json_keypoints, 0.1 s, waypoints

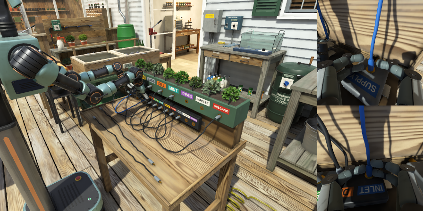R 672 -113 49, 27 9 -96, -3 100 9, 10, tips 0 -17 130, 12 9 131, -12 11 131. L 670 31 53, 23 -47 -85, 0 88 -48, 24, tips 0 21 129, 12 -20 130, -12 -20 131. Base. Camera 7 -1097 629, 56 69 -47, 77 -64 -3
{"right": {"points": [639.0, -123.6, 163.7, 672.3, -127.3, 47.5, 671.5, -97.7, 50.1], "thumb": [0.0, -16.9, 129.8], "index": [11.5, 8.9, 130.8], "middle": [-11.5, 11.1, 130.7]}, "left": {"points": [641.7, 86.6, 155.0, 669.9, 50.1, 42.0, 669.8, 11.1, 63.2], "thumb": [0.0, 21.4, 129.4], "index": [11.5, -20.3, 130.2], "middle": [-11.5, -19.9, 130.9]}, "base": [0.0, 0.0, 0.000]}

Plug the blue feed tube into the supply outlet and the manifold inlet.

{"right": {"points": [639.8, -124.4, 163.3, 672.7, -127.7, 47.0, 671.9, -98.3, 49.7], "thumb": [0.0, -17.4, 129.7], "index": [11.5, 6.1, 130.6], "middle": [-11.5, 11.1, 130.6]}, "left": {"points": [642.5, 86.8, 154.4, 670.8, 50.5, 41.3, 670.6, 11.1, 62.8], "thumb": [0.0, 21.7, 129.2], "index": [11.5, -20.0, 130.1], "middle": [-11.5, -20.0, 131.3]}, "base": [-0.1, 0.0, 0.000]}
